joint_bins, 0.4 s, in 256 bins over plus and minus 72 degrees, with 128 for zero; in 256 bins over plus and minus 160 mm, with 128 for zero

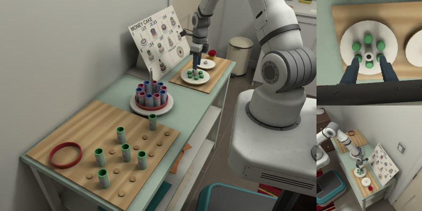R joints 53 43 106 2 31 -46, 401 -414 843, 0 0 -100, -15 -99 0, 40. Torso joints 530. Base. Camera 238 690 1447, 25 -75 -62, -95 -32 0

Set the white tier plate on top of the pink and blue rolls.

128 133 127 128 124 128 94 128 128 128 128
